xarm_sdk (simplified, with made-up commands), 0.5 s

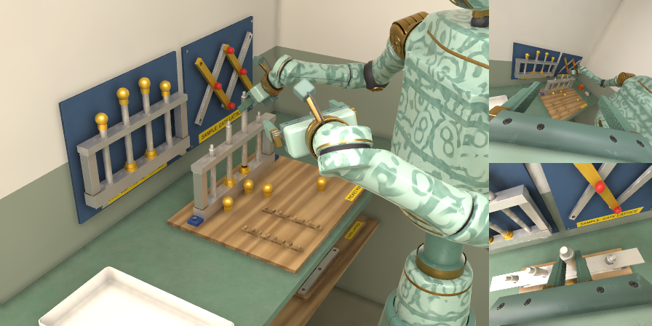R 387 -577 292, 49 -51 -70, -72 -69 0, 18. L 483 203 620, -4 -98 -19, -98 0 20, 110. Base. Camera 806 1083 1057, -21 -84 -49, -97 25 0
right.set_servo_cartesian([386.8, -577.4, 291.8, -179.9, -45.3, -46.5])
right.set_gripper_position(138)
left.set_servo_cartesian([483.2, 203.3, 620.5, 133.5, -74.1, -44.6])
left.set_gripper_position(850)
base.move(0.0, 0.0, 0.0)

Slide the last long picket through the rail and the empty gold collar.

right.set_servo_cartesian([385.8, -578.2, 281.9, -179.9, -45.4, -46.5])
right.set_gripper_position(0)
left.set_servo_cartesian([483.2, 203.4, 620.4, 133.5, -74.1, -44.6])
